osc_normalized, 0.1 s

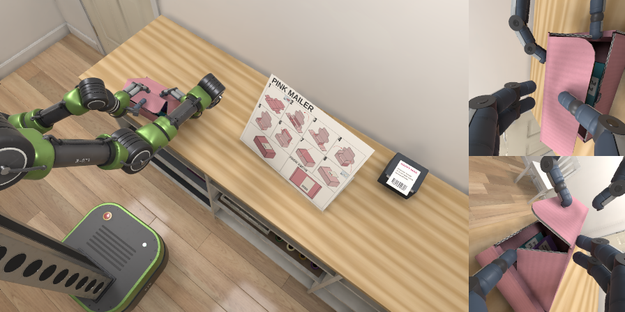R 572 -101 122, -16 89 -42, 39 45 80, 71, tips 0 -46 145, 12 43 146, -12 40 147. L 530 -33 174, 87 1 -50, -50 0 -87, 27, tips 0 23 146, 12 -22 147, -12 -22 147. Base. Camera 104 -732 1117, 38 27 -88, 57 -82 0

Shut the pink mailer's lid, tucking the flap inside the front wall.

[0.001, -0.005, -0.021, -0.018, 0.010, 0.006, -0.06, 0.000, 0.000, 0.000, 0.000, 0.000, 0.000, 0.000, 0.000, 0.000, 0.002, 0.000, -0.001, 0.000, 0.000, 0.000, 0.54, 0.000, 0.000, 0.000, 0.000, 0.000, 0.000, 0.000, 0.000, 0.000, 0.000, 0.000, 0.000]
